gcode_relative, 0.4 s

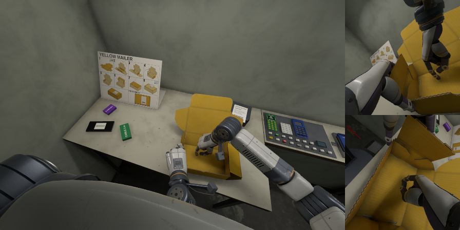R 418 -69 897, -2 -39 -92, 4 92 -39, 0, tips 33 78 95, 28 108 122, 5 40 64, -10 37 58, -22 37 55. L 344 64 952, 44 15 -88, -82 -34 -47, 68, tips 14 14 122, 15 -95 126, 6 -44 74, -10 -40 66, -21 -39 60. Head 18 52. Camera 120 24 1534, 59 19 -79, 31 -95 0

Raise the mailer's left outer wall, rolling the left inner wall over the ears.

T1 M100 (index) 1.3 0.1 -0.6
T2 G91 G1 X5.4 Y-13.5 Z-1.9 A-0.3 B2.2 C-15.1 S65.1
T2 M100 (thumb) 1.7 -1.6 0.2
